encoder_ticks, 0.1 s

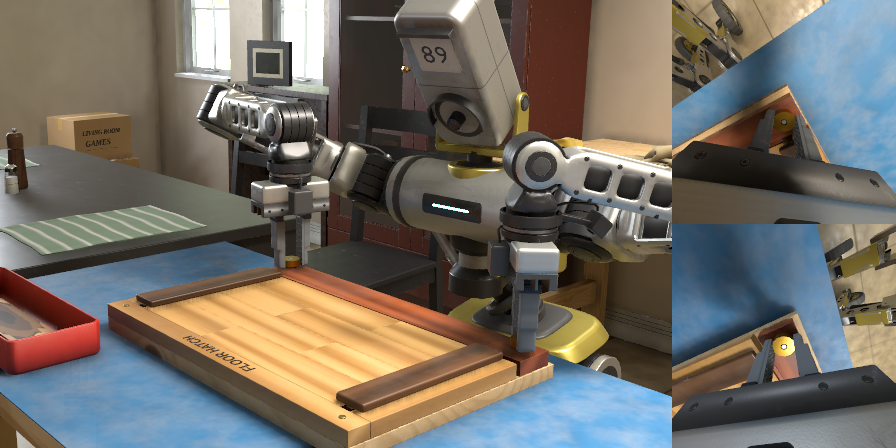R joints 124 41 -99 117 -61 91 0, 342 -129 913, 0 0 -100, -96 27 0, 27. L joints 126 68 -105 111 -71 103 -3, 372 314 915, 0 0 -100, 72 69 0, 27. Torso joints 225. Base. Camera 1230 859 1287, -69 -69 -23, -71 71 1
3457,2513,923,3383,1352,3079,2052,27,3485,2824,858,3310,1245,3223,2013,27,225,0,0,2048

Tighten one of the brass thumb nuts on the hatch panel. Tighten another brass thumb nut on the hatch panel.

3501,2505,874,3383,1376,3052,2352,0,3460,2826,888,3307,1239,3233,1699,0,225,0,0,2048
